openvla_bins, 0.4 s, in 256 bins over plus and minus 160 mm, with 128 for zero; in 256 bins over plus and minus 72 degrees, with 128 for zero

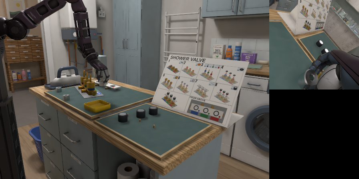R -175 -49 1092, 0 96 27, 86 13 -50, 29, tips 13 19 104, 20 61 105, 5 60 105, -8 34 48, -18 34 44. Base. Camera 372, 0 -96 -27

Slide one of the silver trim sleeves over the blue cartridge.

87 80 171 128 112 124 44 128 128 128 128 128 128 128 128 128 128 128 128 128 128 128 128 128 128
